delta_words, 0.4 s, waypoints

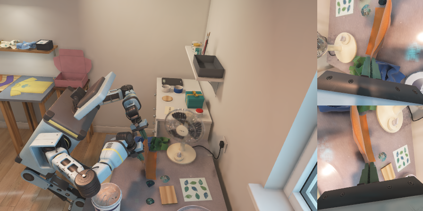R -43 984 1000, 46 87 17, 89 -46 -3, 2. L -32 984 1197, 45 87 -21, -88 46 4, 2. Base. Camera 1129, 3 52 86, 100 -6 0

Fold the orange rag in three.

R left 51 down 51 away 2 tipaway 1 tipleft 17 open 1 L left 51 down 51 away 2 tipaway 1 tipleft 17 open 1 B500500500
